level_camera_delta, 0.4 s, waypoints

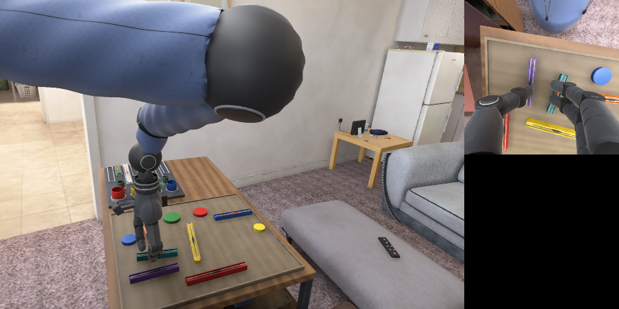R -194 537 678, 0 100 0, -48 0 87, 30, tips 0 -27 177, 15 25 178, -15 25 179. Base. Camera 616, 2 35 94, 100 -5 0

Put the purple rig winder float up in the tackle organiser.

R512522475500507500501t500500500i500500500m500500500 B500500500
